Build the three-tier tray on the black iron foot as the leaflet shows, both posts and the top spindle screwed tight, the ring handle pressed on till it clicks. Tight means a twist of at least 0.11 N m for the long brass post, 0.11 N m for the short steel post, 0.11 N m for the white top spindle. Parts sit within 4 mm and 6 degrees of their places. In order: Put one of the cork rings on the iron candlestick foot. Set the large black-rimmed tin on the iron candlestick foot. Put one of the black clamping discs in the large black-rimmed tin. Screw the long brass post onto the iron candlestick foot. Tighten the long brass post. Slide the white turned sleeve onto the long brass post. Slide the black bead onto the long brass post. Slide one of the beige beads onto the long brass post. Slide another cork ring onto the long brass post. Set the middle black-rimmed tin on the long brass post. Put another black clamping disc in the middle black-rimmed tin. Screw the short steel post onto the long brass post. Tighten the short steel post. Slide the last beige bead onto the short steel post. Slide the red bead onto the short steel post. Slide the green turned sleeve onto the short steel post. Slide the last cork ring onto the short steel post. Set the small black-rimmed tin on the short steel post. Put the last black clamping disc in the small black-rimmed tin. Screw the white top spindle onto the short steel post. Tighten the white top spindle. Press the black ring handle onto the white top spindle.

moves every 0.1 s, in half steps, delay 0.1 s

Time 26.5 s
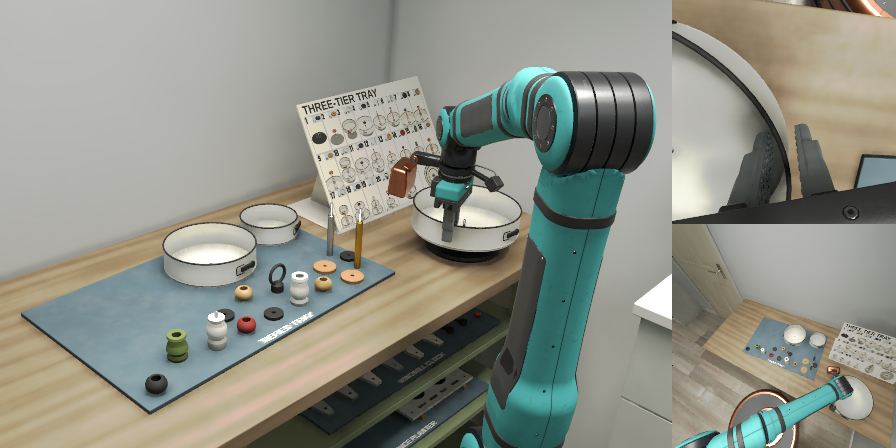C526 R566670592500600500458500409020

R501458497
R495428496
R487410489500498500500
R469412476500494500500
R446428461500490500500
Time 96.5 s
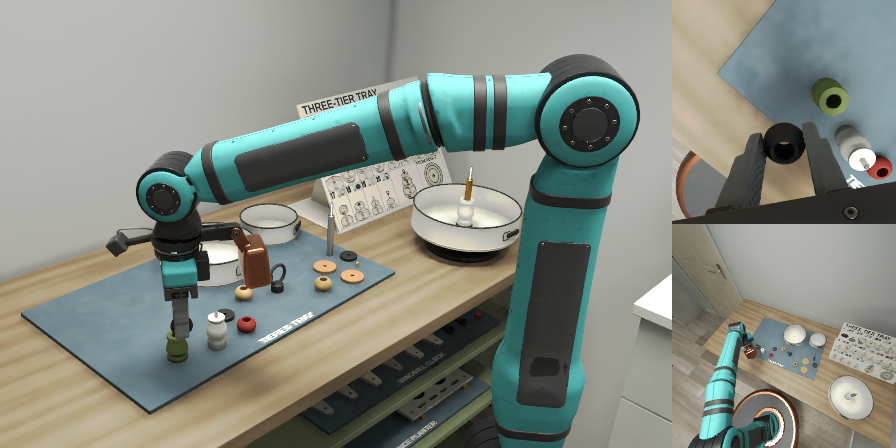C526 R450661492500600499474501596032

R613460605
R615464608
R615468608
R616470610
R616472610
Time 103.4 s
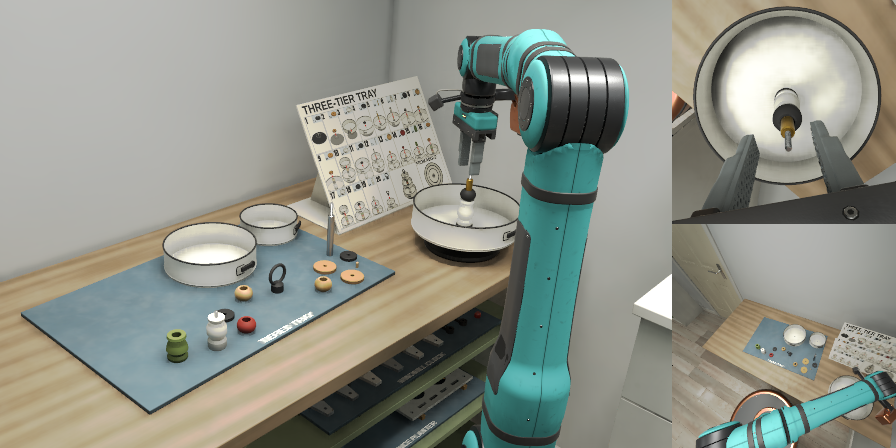C526 R576639617500600500474500597045

R430486443
R411518430
R398546419
R391558414
R389564411
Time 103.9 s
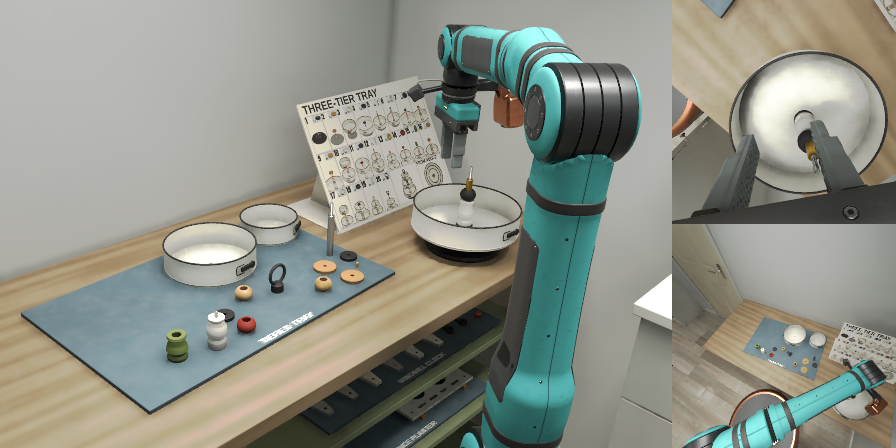C526 R563636607500600500474500597045

R387566412
R387566412
R387566412
R386566410
R386568410
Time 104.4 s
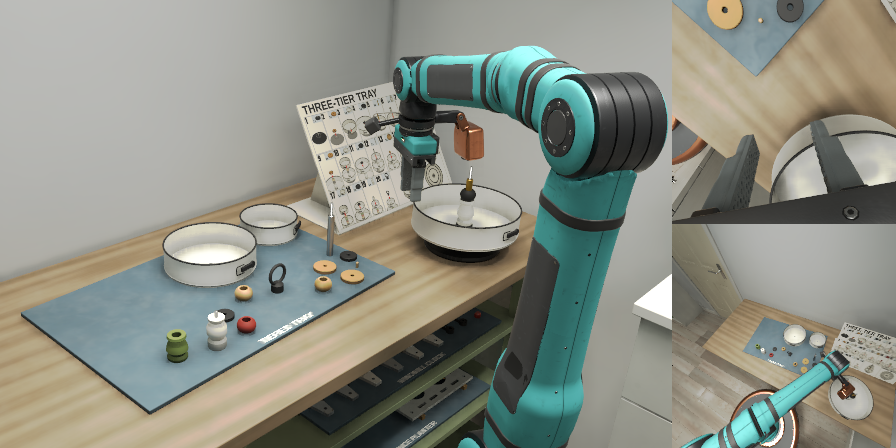C526 R542648591501600500474500597045

R386568410
R386568410
R387566412
R388564413
R398560419
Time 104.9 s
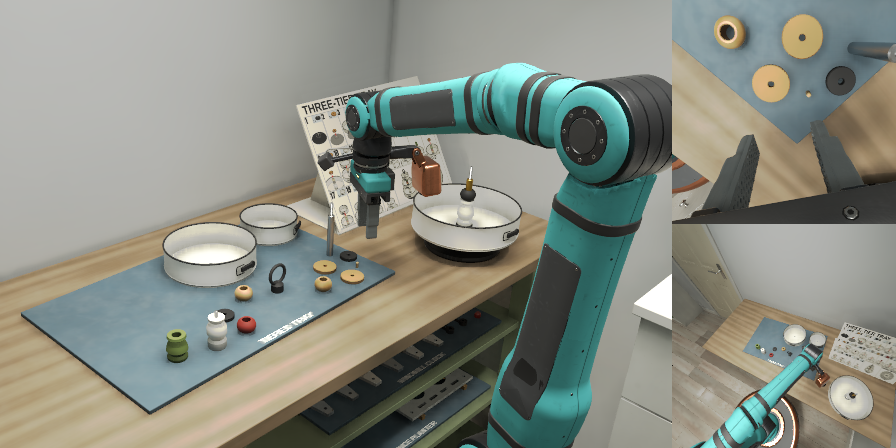C526 R520661575501600500474500597045

R408552430
R431542445
R448530460
R470518475
hold
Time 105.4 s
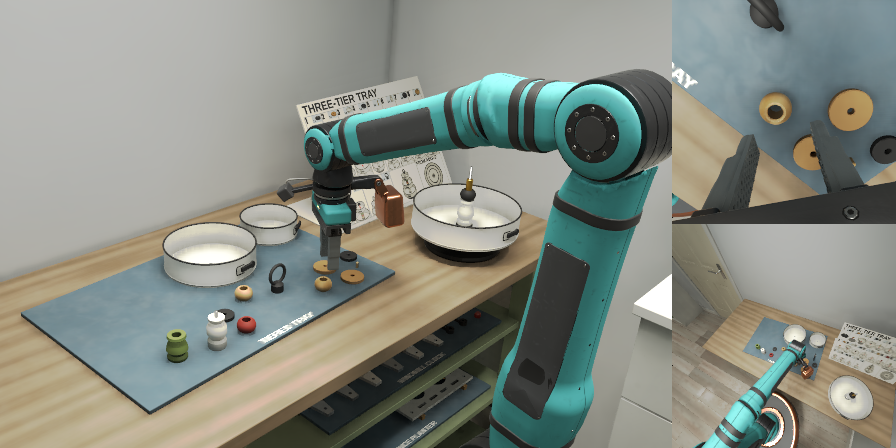C526 R504671563501600500474500597045

hold
hold
hold
R501510497
R501522497
R502538499
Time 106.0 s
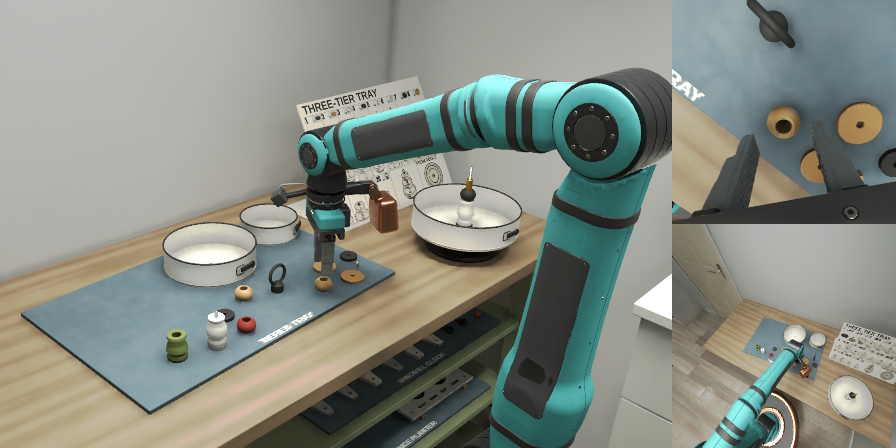C526 R502672561500600500474500597045

R502548499
R502548499
R503542496
R501528497
hold
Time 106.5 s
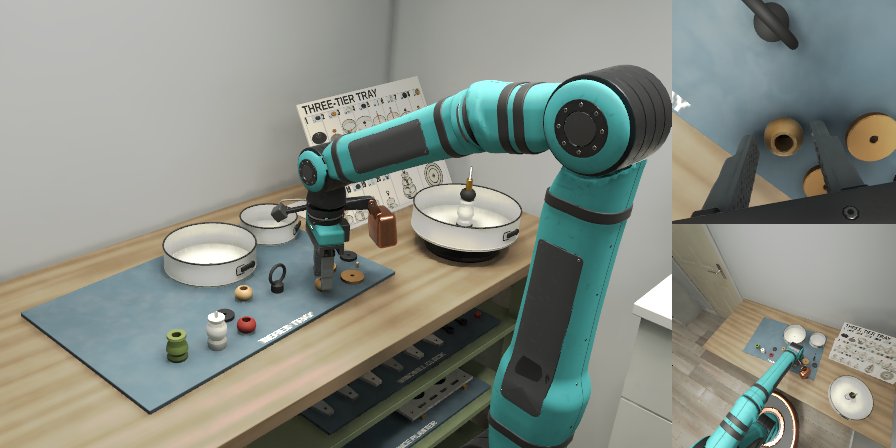C526 R502681561500600500474500597045

hold
R502500499
hold
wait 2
R502498499500500500460
R502498499500500500460
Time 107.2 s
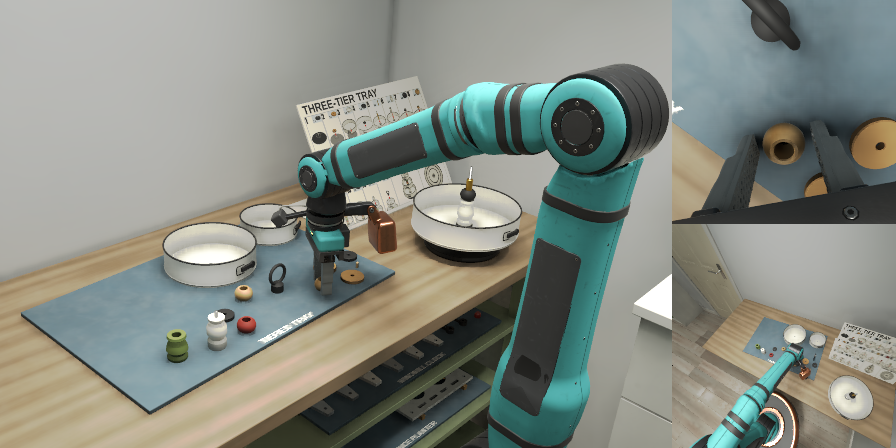C526 R502683561500600500474500597045

R502498499500500500468
hold
R502494499
R505480502
R512460505
R527438515
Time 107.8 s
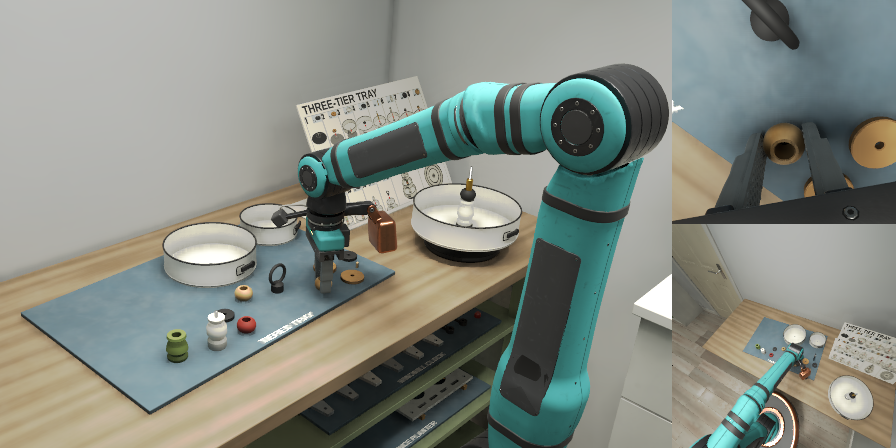C526 R502682561500600500474500597032

R543424529
R565418547
R587422562
R600424573
R608428575
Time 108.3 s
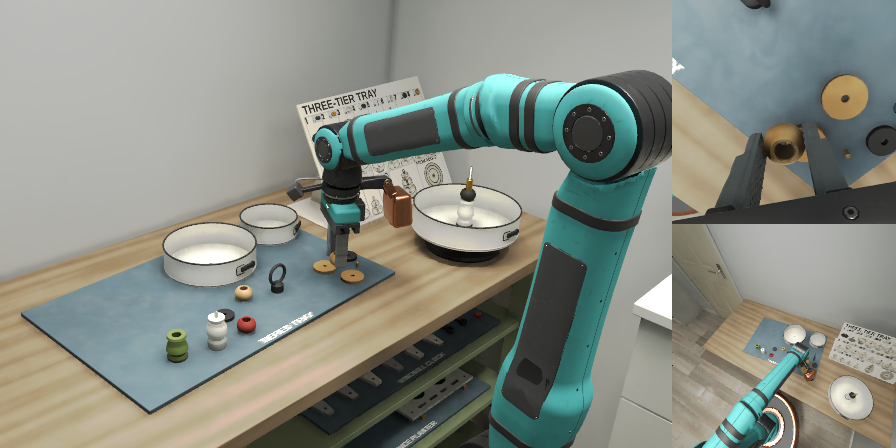C526 R510670567499600500474500597032

R610426579
R612428578
R613428579
R613428579
R613428579
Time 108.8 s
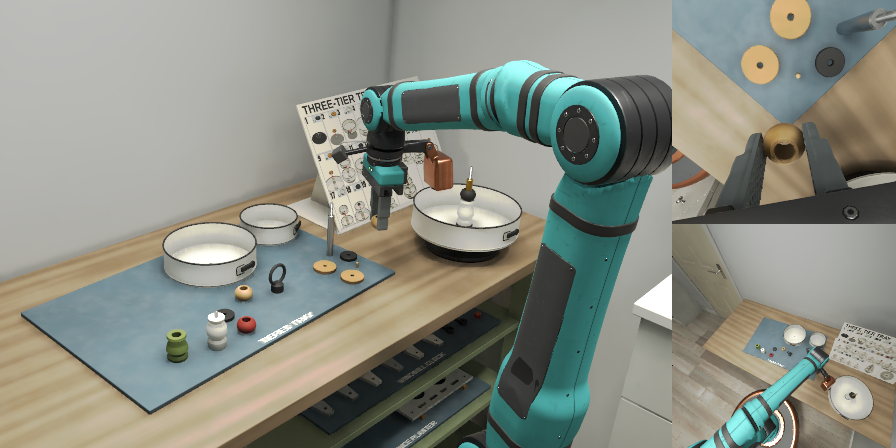C526 R530657582499600499474500597032

R613428579
R613428579
R613428579
R613428579
R612428578
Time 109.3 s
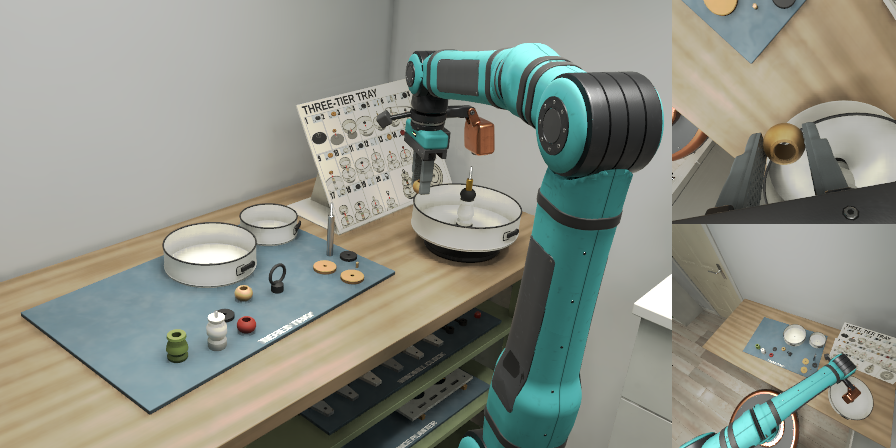C526 R551643597499600500474500596032

R610432579
R607440578
R602460574
R591480566
R574498551
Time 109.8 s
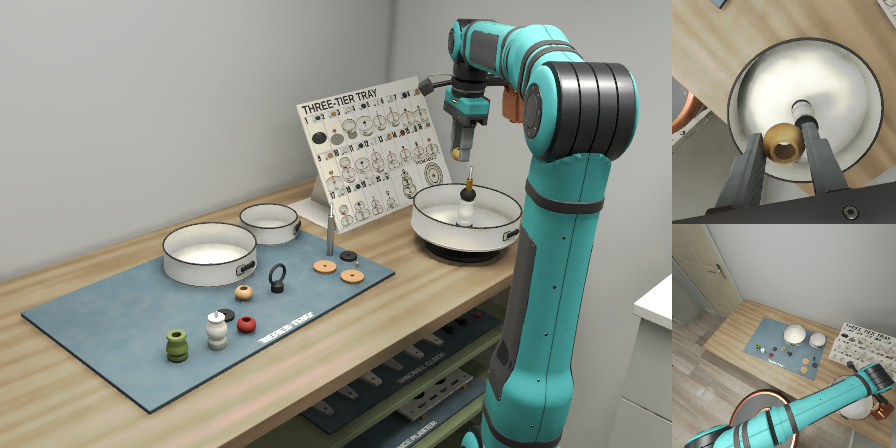C526 R571632611499600500474500597032

R553506537
R532506521
hold
hold
hold
